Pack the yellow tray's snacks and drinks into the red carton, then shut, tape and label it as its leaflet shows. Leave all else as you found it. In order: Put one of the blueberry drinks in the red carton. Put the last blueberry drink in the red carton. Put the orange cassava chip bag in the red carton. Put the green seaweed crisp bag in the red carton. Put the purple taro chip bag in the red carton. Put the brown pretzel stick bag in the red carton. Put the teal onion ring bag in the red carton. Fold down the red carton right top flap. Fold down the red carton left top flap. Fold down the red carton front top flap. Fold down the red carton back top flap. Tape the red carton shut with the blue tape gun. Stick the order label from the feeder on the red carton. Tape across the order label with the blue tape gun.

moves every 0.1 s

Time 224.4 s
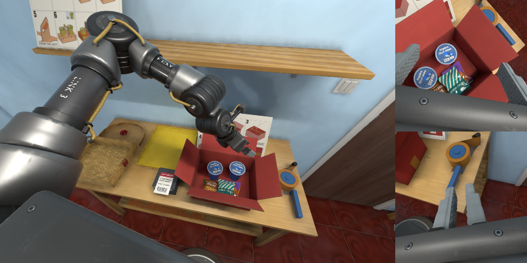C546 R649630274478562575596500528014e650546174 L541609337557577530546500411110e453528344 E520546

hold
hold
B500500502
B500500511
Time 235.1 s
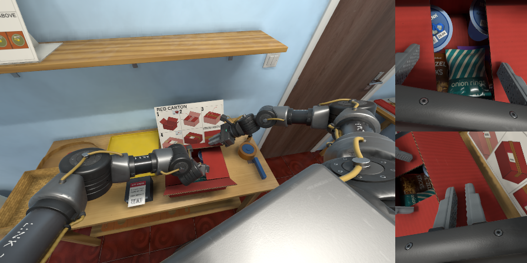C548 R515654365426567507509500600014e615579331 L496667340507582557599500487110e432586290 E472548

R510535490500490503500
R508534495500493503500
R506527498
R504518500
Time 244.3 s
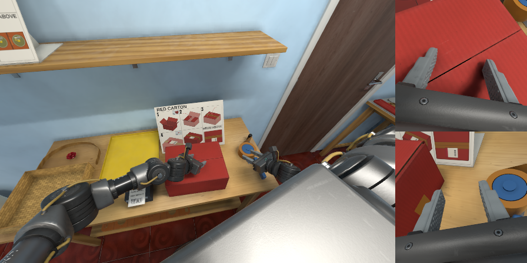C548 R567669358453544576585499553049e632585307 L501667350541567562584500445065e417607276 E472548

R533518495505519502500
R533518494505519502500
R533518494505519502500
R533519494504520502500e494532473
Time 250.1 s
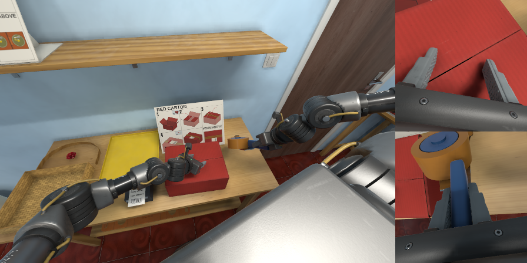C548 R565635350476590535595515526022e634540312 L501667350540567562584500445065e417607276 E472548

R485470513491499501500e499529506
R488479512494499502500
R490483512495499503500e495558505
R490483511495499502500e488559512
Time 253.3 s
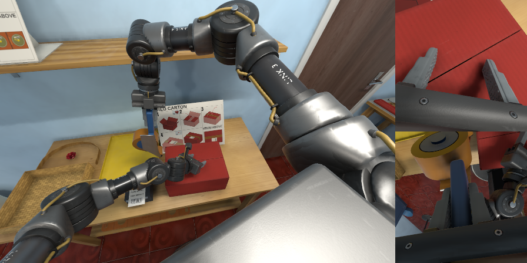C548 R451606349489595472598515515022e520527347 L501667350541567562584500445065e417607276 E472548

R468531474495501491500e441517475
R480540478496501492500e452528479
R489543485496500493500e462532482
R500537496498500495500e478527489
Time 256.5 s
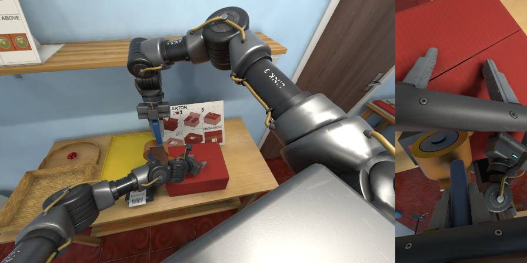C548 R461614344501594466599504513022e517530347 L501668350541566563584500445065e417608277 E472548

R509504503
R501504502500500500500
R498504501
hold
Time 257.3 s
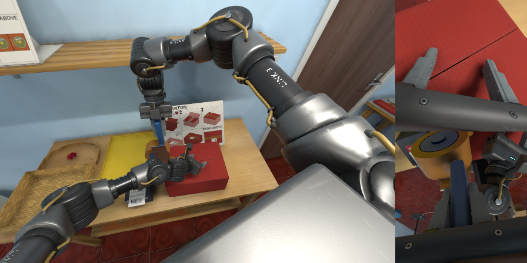C548 R463613344501594465599504513022e518530347 L502666348541568561583500444064e417607276 E472548

R530504505499500504500 L505488468503496498475
R544504506499500507500 L499495457505494497500
R552504506499500509500 L494500458505493497500
R555507507498500510500 L494508472503494498500
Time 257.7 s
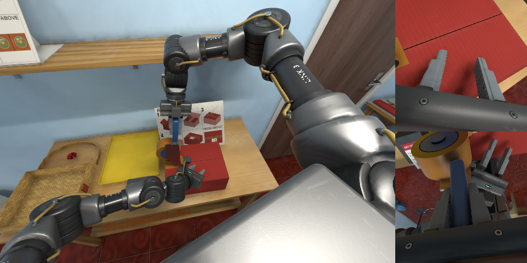C548 R479613346490593465598516513022e541531354 L501665333538562568587500451040e410612270 E472548

R554509508498500510500e575511506 L497514487
R553511508498500510500e572513500 L499514498
R553513508498500509500e566512494 L500510501
R554514507498500509500 L501508500
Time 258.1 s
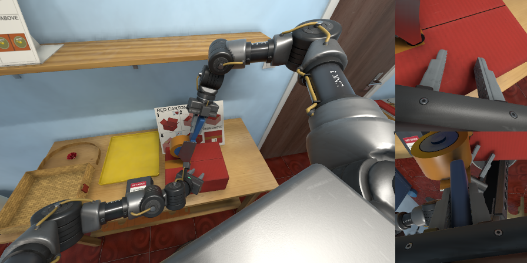C548 R500614349471588462592536513022e573536354 L500668332537561570588500453040e409614268 E472548

R555514507499501508500 L500510499
R555514508499501507500
R554514508499500507500
R553513509498500507500
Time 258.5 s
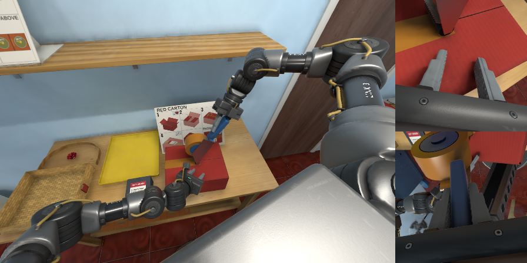C548 R521617352456580460585552511022e599543346 L501668332538560570588500453040e409614268 E472548

R552512508499500507500
R552513508499500508500
R552514507498500509500e531508478
R551516508498500510500
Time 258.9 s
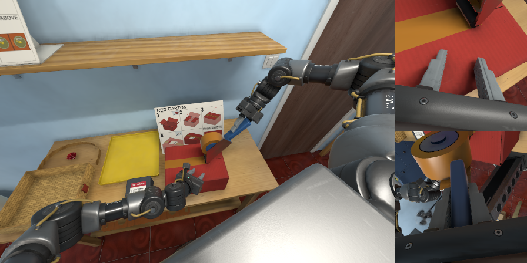C548 R541621354444571458575565510022e615548336 L500668332538560570588500453040e409614268 E472548

R549518508499500510500
R549519508499500511500
R549519508498500510500
R548518508498500510500
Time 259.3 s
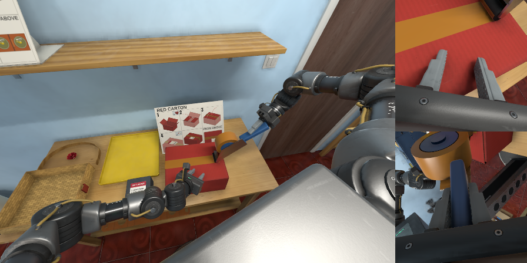C548 R561628357431557456561579508022e620552331 L500668332538560571588500453040e409614268 E472548

R547518508499500510500
R544518507499500510500
R540519506499500510500
R531522506499500509500
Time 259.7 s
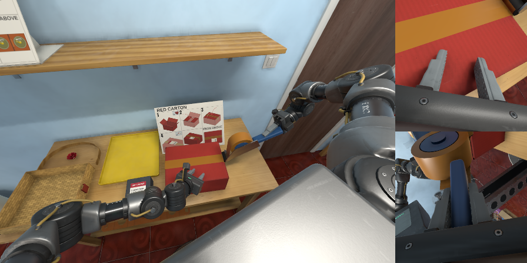C548 R579635359423546456548587506022e614557336 L501668331538560571588500453040e409614268 E472548

R520524504499500509500
R505522501499499507500
R492519499499499505500
R488517499499500502500
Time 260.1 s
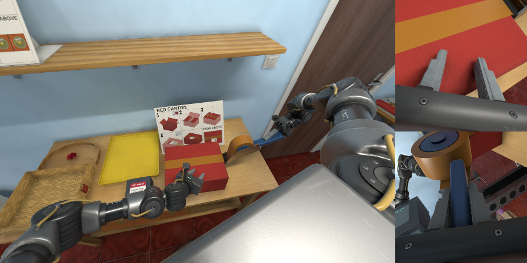C548 R581644360419538455541591505022e608567339 L500668332538560571588500453040e409614267 E472548

R490518498500500500500
R486521498501499495500
R481520500501499489500 L495511500
R476508500502499480500
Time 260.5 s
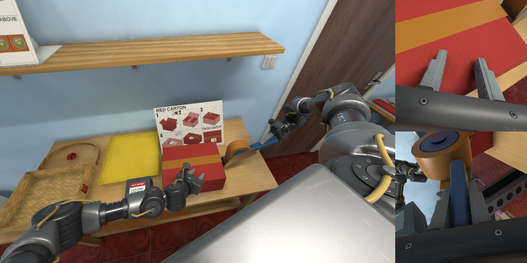C548 R576651359423546455548587506022e607571339 L500668332538560571588500453040e409614268 E472548

R474483501502499482500
R479470496502500484500 L499510498
R480470495502500485500
R479473496502501485500
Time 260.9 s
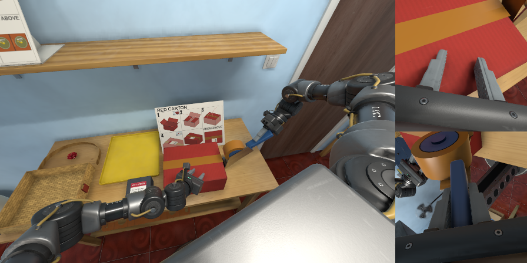C548 R568640358439567457570570510022e617559334 L500668332538560571588500453040e409614268 E472548

R476477498501501485500
R477484500501500490500 L497510500498501501500
R480491500500500497500 L496510499
R488496499499500501500
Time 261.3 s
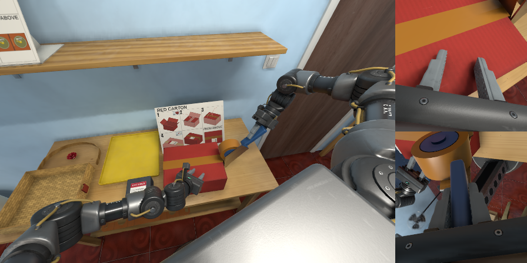C548 R561635357449576459580560511022e619555332 L501668332539560570588500452040e410614268 E472548

R496498500499500501500 L500510498498500502500
R498499501
R498500501499500503500
hold
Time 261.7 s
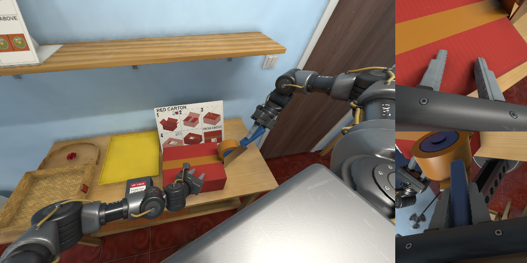C548 R559635357449575459580560511022e618555333 L501668331538560570588500452040e409614268 E472548

hold
R518502499503501503500
R536506497506502504500
R539508493511504502500
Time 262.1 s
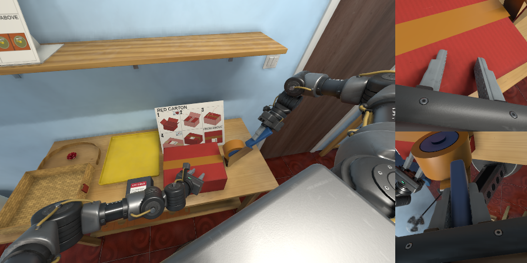C548 R569637356447577464579560513022e623555328 L501668331538560570588500452040e410614267 E472548

R526507490516505500500 L499508498498501502497
R516506489518506498500 L490493498498505501500
R510505489518506498500 L479479497498510501492
R507506490518506498500 L471473499500513500500
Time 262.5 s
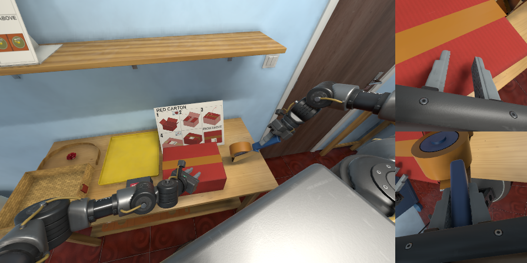C548 R575640351449585490583552520022e636555309 L495663330544561566583500445032e403611267 E472548

R507508490519505498500 L467483498500513500493
R510512490519506498500 L466490498500513499500
R510514490519506498500 L467492498500513499494
R509517492518505498500e510503469 L468492497501513499500
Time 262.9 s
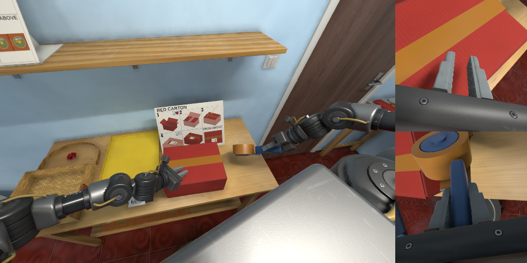C548 R579645348453587518587542525022e644555293 L482659330555560558572500431019e388601265 E472548

R508519494519505498500e508504472 L467493498501513499493
R506521497519505498500 L466493498501513499500
R506523497519506497500e501501494 L468494498501512499500
R506524499518505497500e496499512 L480496498500508500500
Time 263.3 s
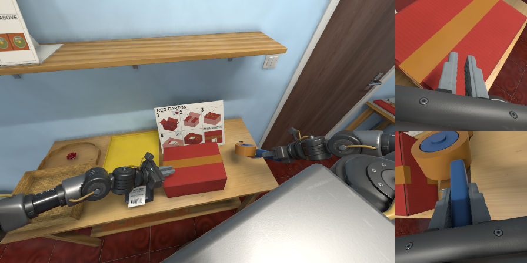C548 R581654347460580545591530527022e646556286 L470656329565559548560500420012e378593261 E472548

R507525500516505497500e490502531
R508523503515504497500e482506550 L500500500500501500500
R507522503513503497500e475515558
R504521503512503497500e471527555
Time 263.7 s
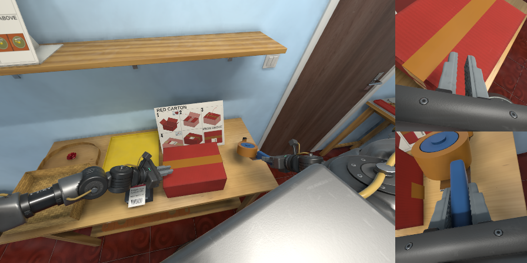C548 R584663348467571562594521526022e640558302 L469656329566559547558500419012e376592260 E472548

R503523505514503497500e465544550
R504528508516504497500e463561537
R505533510518504497500e465573518
R505536512519505497500e469577499
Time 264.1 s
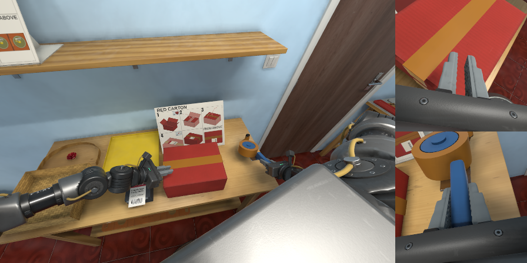C548 R587675352475556579597511523022e626579318 L469656329566559547558500419012e376592261 E472548

R504536513520505497500e477573480
R504535514520505497500e483568465
R505533511517505497500e486559460
R504530505511503498500e486545467
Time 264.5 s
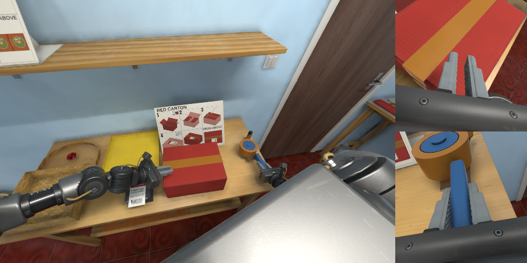C548 R589689358484537591599502517022e619606307 L469656329566559547558500419012e376592261 E472548

R502528501e487533475
R499526500e488526480
R499521500502500499528e490520483
R500511499
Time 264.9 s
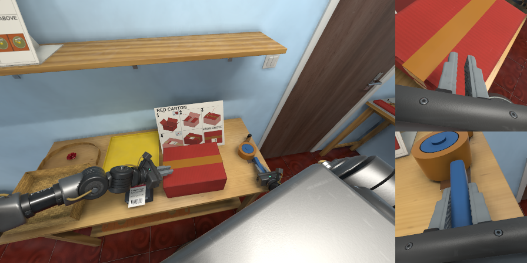C548 R589699358484534593599500517024e614616299 L469656329566559547558500419012e376592261 E472548

hold
hold
hold
hold
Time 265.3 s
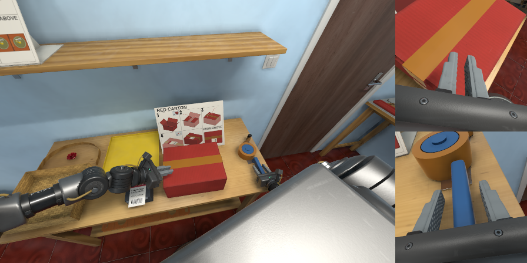C548 R589699358484534593599500517050e614617298 L469656329566559547558500419012e376592261 E472548

hold
hold
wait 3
R500499500
hold
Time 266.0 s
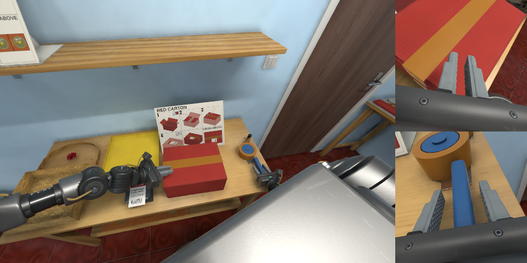C548 R589699358484534593599500517050e614617298 L469656329566559547558500419012e376592261 E472548

hold
hold
R498478499499500501500e517482503 L478495502500497500500
R494457499497500503500e532464505 L455491504500493500500
R485447501494500508500e536454506 L442489505500491500500
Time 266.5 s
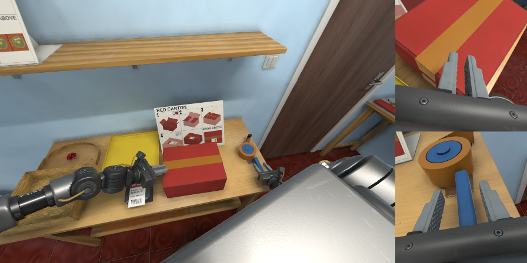C548 R588691357484536592599502516050e620610299 L460654330563559550562500422012e371589257 E472548

R474452502491499513503e528455511 L443490504500492499500
R469456503489498515500 L442489505501492499500
R469460504489498516504 L443489506501492500500
R469461504488498517500 L444489507500491500500
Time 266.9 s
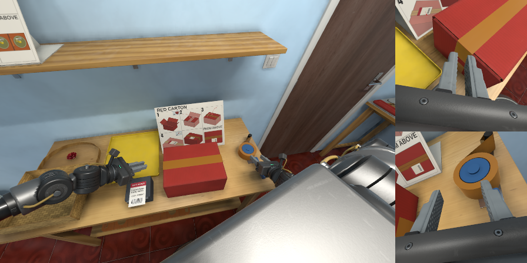C548 R578673359476544586596523515054e630593304 L437649332558558558571500429012e362584246 E472548

R469461503488498517500 L445490506500491500500
R468460502488498517500 L444490505500492500500
R468460502488498517500 L442489505500492500500
R468460502488498516500 L443490505500491500500e488486482
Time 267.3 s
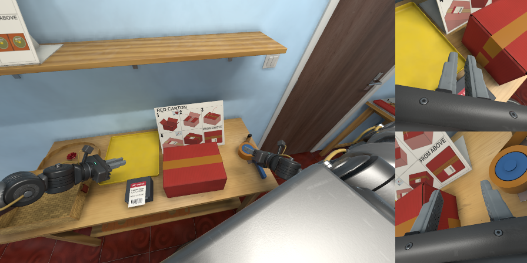C548 R565657360463551578588547511054e633577309 L414645335551558564578500438012e356579238 E472548

R470462502488498515503 L443490506501491500500e490487484
R481476501492499510500 L444490506501492500500
R493490500 L447490505500492500500
L467494502
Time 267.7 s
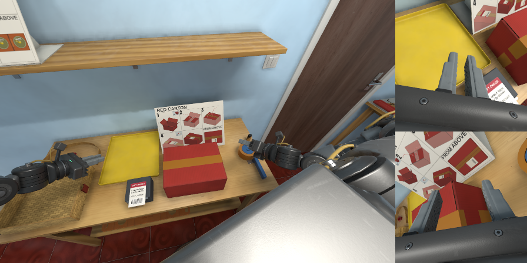C548 R557647360455553572580559506057e635568310 L392642337543557570585500448012e352574231 E472548

L487497501500498500500
hold
hold
hold
